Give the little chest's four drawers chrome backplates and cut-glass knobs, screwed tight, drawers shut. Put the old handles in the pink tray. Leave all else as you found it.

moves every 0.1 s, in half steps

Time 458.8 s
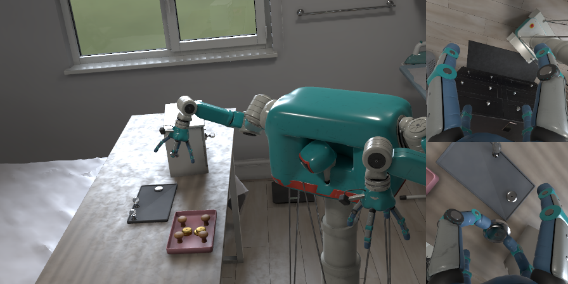C524 R442723724461591488513519597030t500479611i576500621m500523610r421500621e526710749 L587700530502600500418502557126t500573623i573500623m500427623r427500623e656668518

R606438548466532530500
R605442552461532529500
R603448559457532531500
R599456565456532533500
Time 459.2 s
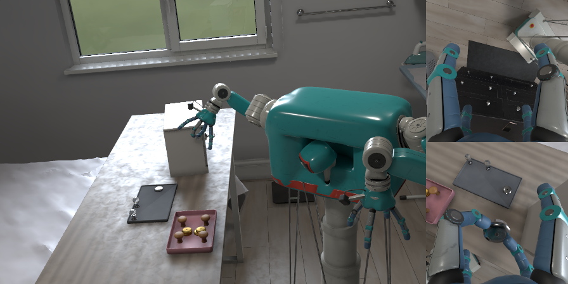C524 R464710735437574477528549583030t500479611i576500621m500523610r421500621e554718739 L587700530502600500418502557126t500573623i573500623m500427623r427500623e656668518

R591468573455534536500
R580482579453534536500e547540426
R568500585451532537500e524542431
R557520591451532537500e506540439
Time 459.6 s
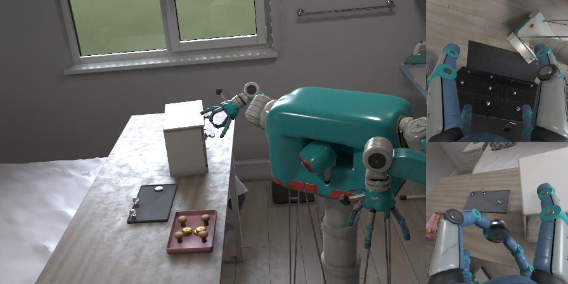C524 R481705751414544475526581553030t500479611i576500621m500523610r421500621e567725723 L587700530502600500418501557126t500573623i573500623m500427623r427500623e656669518

R542540598455530538500
R530554600460530538500
R518562593464526533500
R507564580471520526500
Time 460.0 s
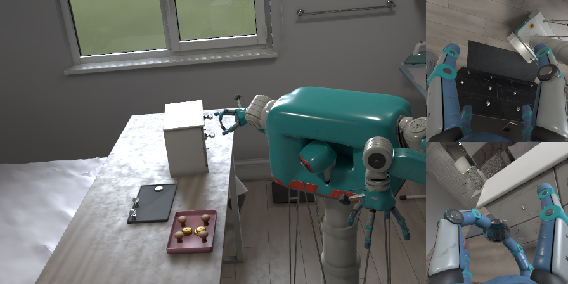C524 R488715772402512486509597521030t500479611i576500621m500523610r421500621e563732716 L587700530502600500418501557126t500573623i573500623m500427623r427500623e656668518

R502550558481514519500
R502534537489510512500
R502516518494506506500
R502504508
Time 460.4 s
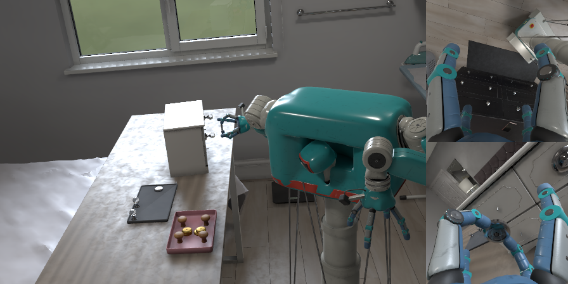C524 R488723780400500493499600510030t500479611i576500621m500523610r421500621e558734717 L587700530502600500418501557126t500573623i573500623m500427623r427500623e656668518

hold
hold
hold
hold
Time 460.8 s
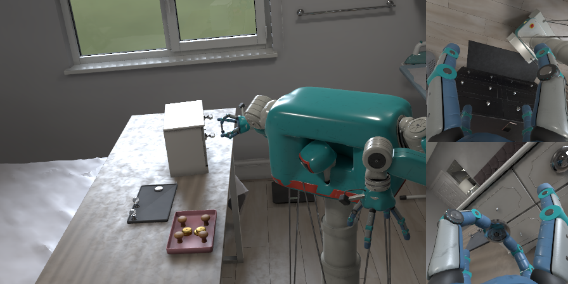C524 R488722781400500493499600510030t500479611i576500621m500523610r421500621e558734717 L587700530502600500418501557126t500573623i573500623m500427623r427500623e656668518

R501500504
hold
R502500506
R501500504
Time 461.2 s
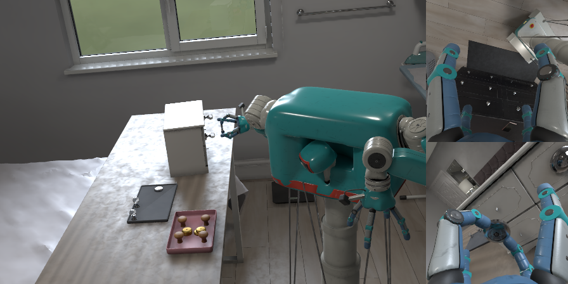C524 R488722781400500493499600510030t500479611i576500621m500523610r421500621e558734717 L587700530502600500418501557126t500573623i573500623m500427623r427500623e656668518

hold
hold
R492500502
R482500502
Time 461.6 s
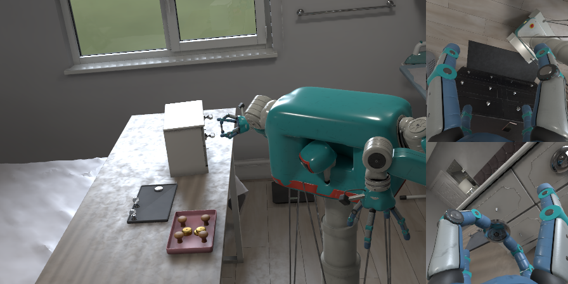C524 R487722781400500493499600510030t500479611i576500621m500523610r421500621e557734717 L587700530502600500418501557126t500573623i573500623m500427623r427500623e656668518

R468500500501502502500
R460500500e474518485
R458498499501502502500
R460500500
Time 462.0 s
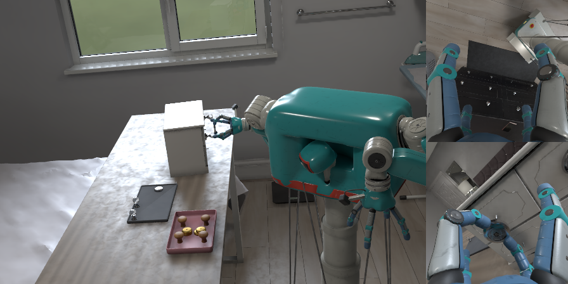C524 R479722780400499494499599510030t500479611i576500621m500523610r421500621e553736717 L587700530502600500418501557126t500573623i573500623m500427623r427500623e656668518

R466500498
R475498500
R482500502
R486500502
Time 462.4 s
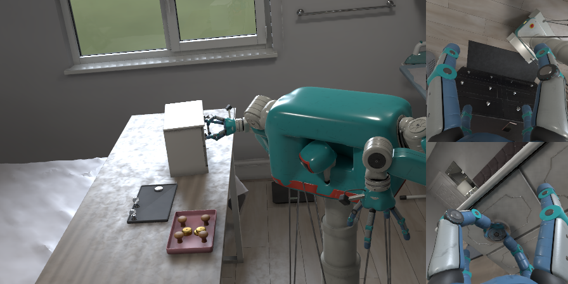C524 R472723780400499495498599510030t500479611i576500621m500523610r421500621e550737717 L587700530502600500418501557126t500573623i573500623m500427623r427500623e656668518

R492500502
R494500502
hold
hold
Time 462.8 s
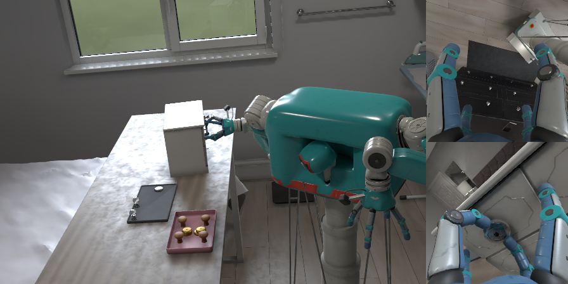C524 R471723780400499495498599510030t500479611i577500621m500523610r421500621e549737717 L587700530502600500418501557126t500573623i573500623m500427623r427500623e656668518

hold
R497500503t500510493i498500501m500486493r501500500
R492498502498500501500t500508495m500489495
R490498501t500506496m500491497
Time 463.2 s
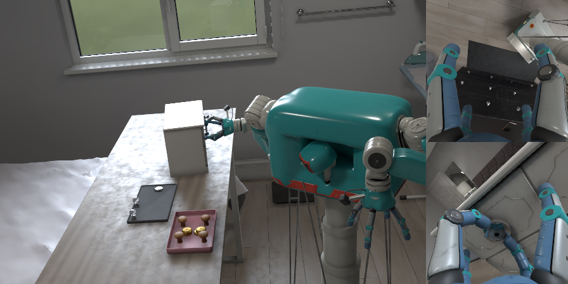C524 R470722780400499496498599510030t500479611i577500621m500523611r422500621e549737717 L587700530502600500418501557126t500573623i573500623m500427623r427500623e656668518

R487500500t500505497m500493497r502500501
R488500502t500504497i498500501m500494497r503500501
R488500502t500503498i498500501m500496498
Rt500501499i499500501m500498499r501500500
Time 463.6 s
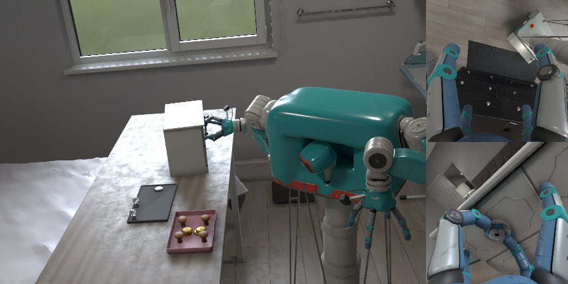C524 R470722779400498497498600510031t500479610i578500620m500523611r421500620e549737716 L587700530502600500418501557126t500573623i573500623m500427623r427500623e656668518

Rt500499500i499500500m500501500r499500500
Rt500498500m500502500r500500501
Rt500496500m500503500r500500501
Rt500495501i499500501m500504500
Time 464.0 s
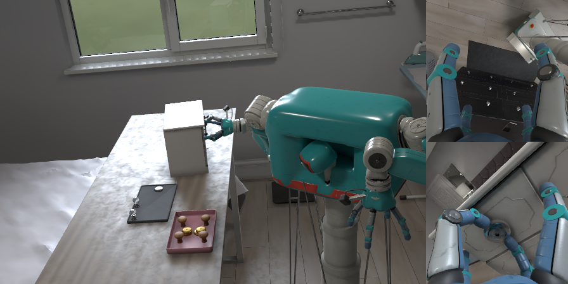C524 R470723779400498497498600510034t500478610i578500620m500525611r420500620e548738716 L587700530502600500418501557126t500573623i573500623m500427623r427500623e656668518

Rt500494501i505500498m500505500r493500495
Ri511500494m500503500r492500495
Rt500497500i515500491r491500494
Ri514500490r490500493
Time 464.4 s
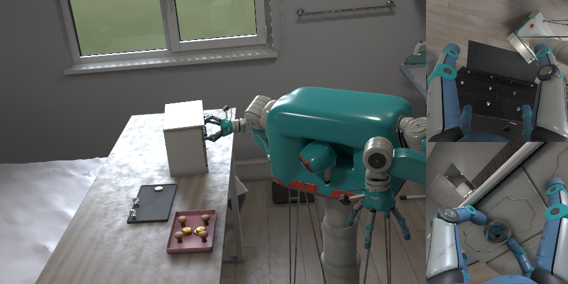C524 R469723779400498497498600510045t500472611i588500615m500529611r413500616e548738717 L587700530502600500418501557126t500573623i573500623m500427623r427500623e656668518

Rt500495502i512500490m500503502r492500494
R503498503i506500495r493500494
R514498504t500494503i502500499
R535500505501496497500m500503501
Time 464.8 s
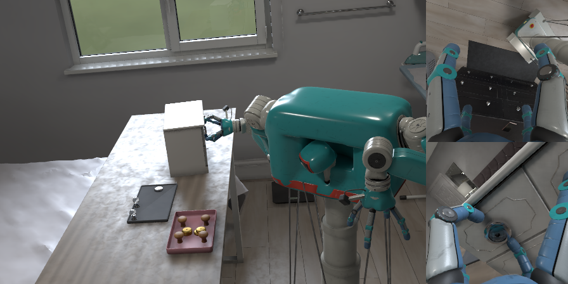C524 R470722779400498495498600510051t500467613i598500607m500532613r406500611e549737717 L587700530502600500418502557126t500573623i573500623m500427623r427500623e656668518

R553500508501496497500t500499500i498500502r497500497
R556500509t500501500m500501500
R546500506499498498500
R527500504
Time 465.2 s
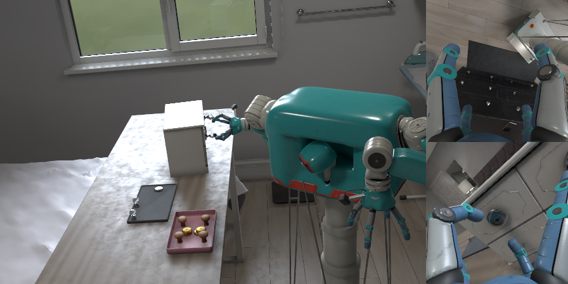C524 R480723780400500493499599510053t500467613i597500608m500533613r406500611e554735717 L587700530502600500418501557126t500573623i573500623m500427623r427500623e656668518

hold
hold
hold
R499500503t500502499m500498499r497500498
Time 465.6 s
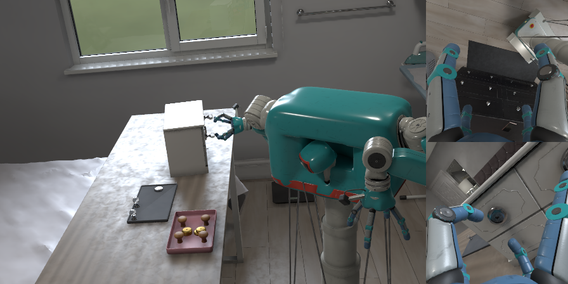C524 R481723780400500493499599510053t500467613i596500609m500533613r406500611e555735718 L587700530502600500418501557126t500573623i573500623m500427623r427500623e656668518

R497500503t500503499i498500501m500495499r499500499
R492500502t500505498i500500499m500495498r498500498
R490500501i501500499
R488500502m500497499
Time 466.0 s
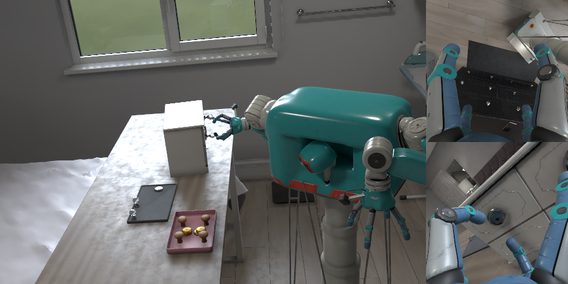C524 R480723780400500493499600510044t500471612i595500609m500529612r405500609e554735718 L587700530502600500418501557126t500573623i573500623m500427623r427500623e656668518

R488500502t500505499m500494499
R490502501t500507500
R490502501t500507500m500495500
R490500501m500495500
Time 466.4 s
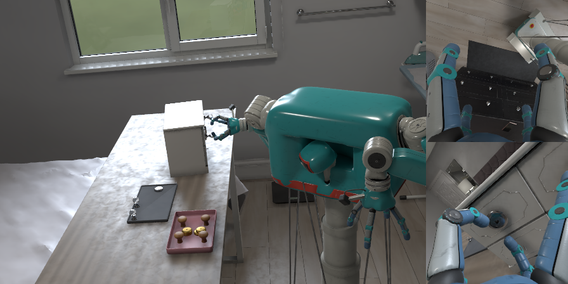C524 R477723780400500493499599510033t500478611i597500608m500523611r404500609e552735718 L587700530502600500418501557126t500573623i573500623m500427623r427500623e656668518

R490500501t500503500m500495500
R490500501t500502500
R490500501t500501499i498500502m500497499r501500501
R490500501t500501500i499500500m500499500r499500500
